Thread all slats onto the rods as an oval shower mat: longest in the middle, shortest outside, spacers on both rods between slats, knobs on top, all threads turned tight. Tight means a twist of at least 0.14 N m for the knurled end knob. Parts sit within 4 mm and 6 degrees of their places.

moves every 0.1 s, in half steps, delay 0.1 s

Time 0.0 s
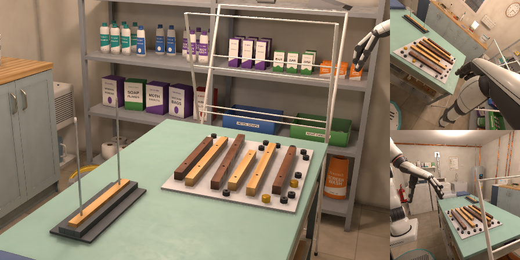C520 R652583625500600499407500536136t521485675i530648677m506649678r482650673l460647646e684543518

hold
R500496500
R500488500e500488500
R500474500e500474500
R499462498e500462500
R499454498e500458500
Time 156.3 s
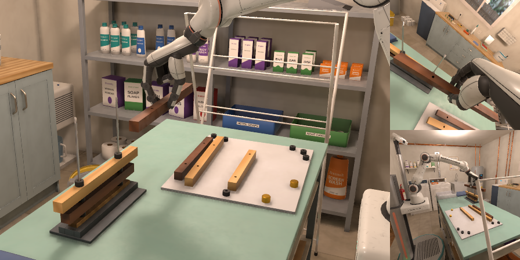C520 R477598574500600500406500534019t521546676i534587678m509587678r485561579l469560572e592511507

R436438446
R436438446
R435438444500502503500
R436444443
R432450441500502500500
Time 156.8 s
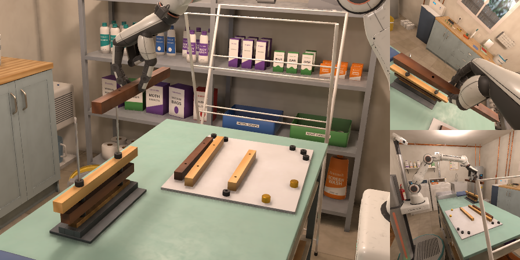C520 R459581559500600500407500536019t521546676i534587678m509587678r485561579l469560572e584514504

R428458439500504500500
R428470439
R431478439
R445486451
R463494468
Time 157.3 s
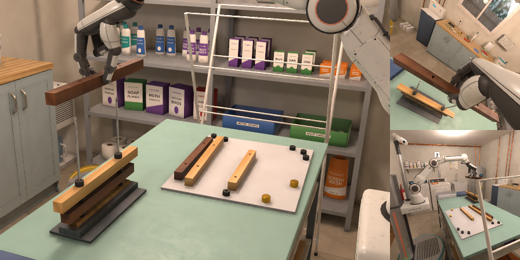C520 R439573543501600500407500538019t521546676i534587678m509587678r485561579l469560572e569524502

R482496483
hold
hold
hold
hold
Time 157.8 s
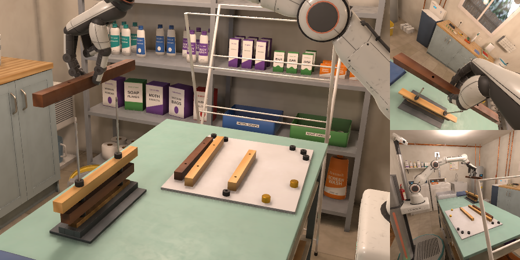C520 R435573540500600500407500537019t521546676i534587678m509587678r485561579l469560572e565528501

hold
R504496502
hold
R504496502
hold
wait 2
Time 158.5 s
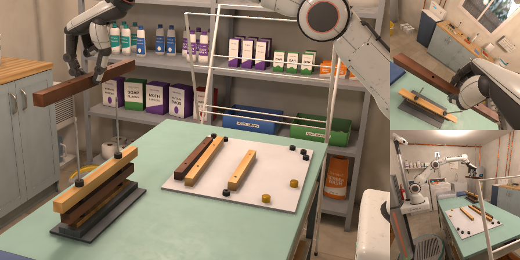C520 R435573540500600500407500537019t521546676i534587678m509587678r485561579l469560572e565528501

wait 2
R508512497501500502500
R512526493502502503500
R516532491502502506500
R516534491503502508500
R514530492
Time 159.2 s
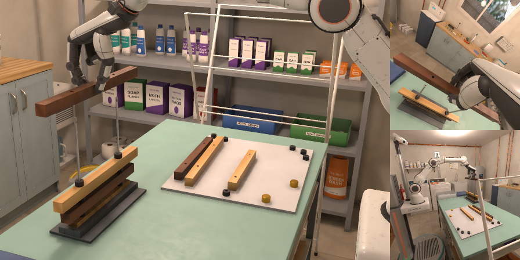C520 R437579539497600502408496538019t521546676i534587678m509587678r485561579l469560572e569523499

R511522491502500503500
R508512497t505532488m499484493
hold
hold
hold
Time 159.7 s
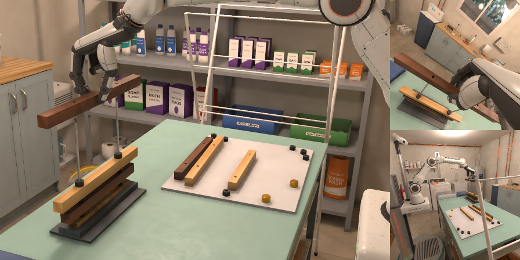C520 R438584537495600503408494538019t522546676i534587678m509587678r485561579l469560572e573519497

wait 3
R504504499502500503500
R506510498504500505500
R506514498
R504510499
R503506500
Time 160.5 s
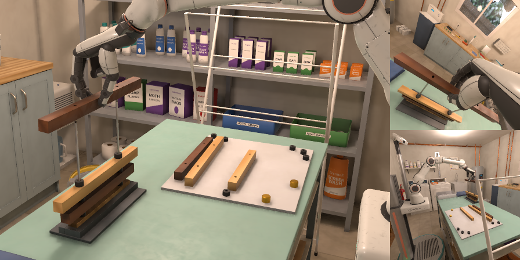C520 R439586537493600505408492538019t522546676i534587678m509587678r485561579l469560572e575518496

hold
hold
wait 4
R504502499
R508506497
R508508497
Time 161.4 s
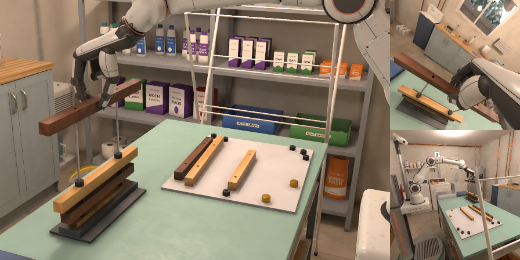C520 R439588537493600505408492538019t522546676i534587678m509587678r485561579l469560572e575518496

R504506499
R503508500
R503508500
hold
hold
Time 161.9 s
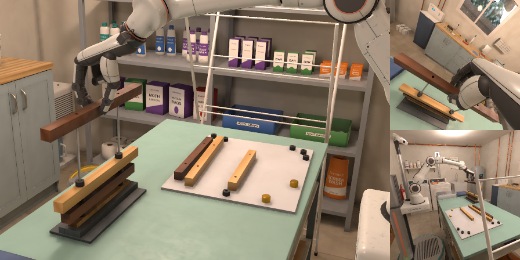C520 R439591536493600505408492538019t522546676i534587678m509587678r485561579l469560572e575518496

R503496500
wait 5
R497510502497500492500
R492526506495500486500
R494550505494500489500
R500562503
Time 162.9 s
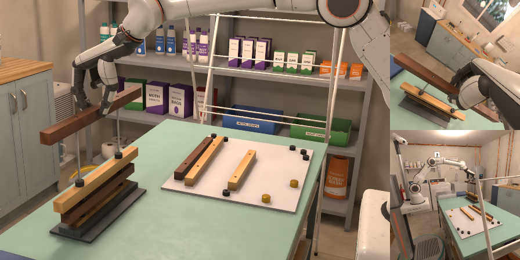C520 R438594537498600502408497538019t522546676i534587678m509587678r485561579l469560572e571521498

R503566500
R503568500501500502500
R503572500
R503568500
R503558500
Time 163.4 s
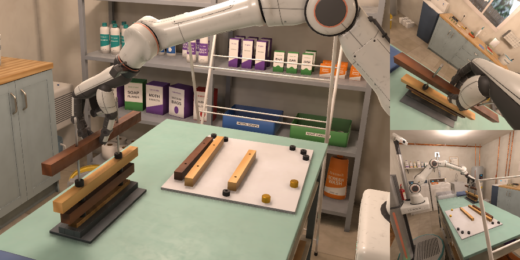C520 R438613537500600501408499538019t522546676i534587678m509587678r485561579l469560572e567525499

R503546500
R503536500
R503526500
R503512500
hold
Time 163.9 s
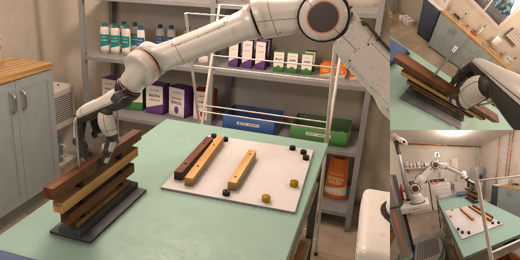C520 R438627537500600501408499538019t522546676i534587678m509587678r485561579l469560572e564528500

hold
R503498500t503525492i498487496m499488495
Rt501508498i499495499m500496499
Rt500499500i500501500m500501500
Rt500499500i500501500m500501500
Rt500499500i500502500m500502500
R503496500t500498500i500502500m500502500
R504476499t500495500i500506500m500505500r500499502l500499502
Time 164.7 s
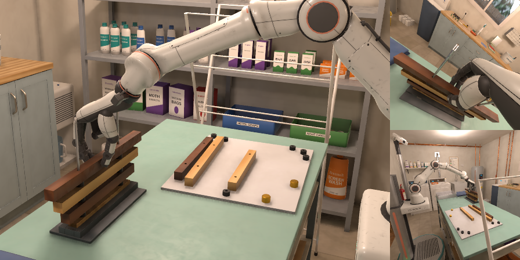C520 R438627537500600502408499538024t521543677i534589678m509589678r485561579l469560572e564528500

R508456497t500492500i500508500m500508500l500500504
R526448491t500494500m500506500r500497508l500499505
R548454484t500497500r500498506l502497508
R565460476i499500500
R572464473r500500503l501499503
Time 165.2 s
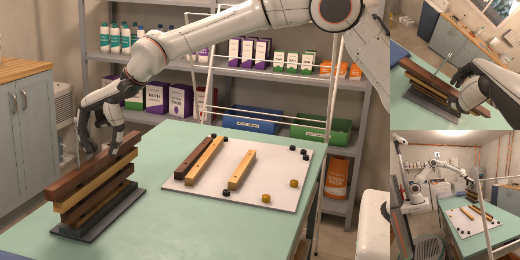C520 R443617535499600502408498538040t521536677i534597678m509597678r486558587l469557579e571521498

R563470477r500500503l500500503
R543480484r500500503
R521490491r500500503
R508496497r500500503l501499501
hold
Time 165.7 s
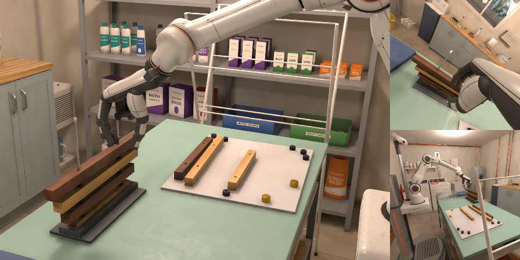C520 R456611530499600502408498538040t521535677i533597678m509597678r486558591l469556584e583512494

Rr500499502
hold
Rt500495501i500508501m499495497
Rt500480503i497525503m498476480
Rt500462501i494534501m498466456
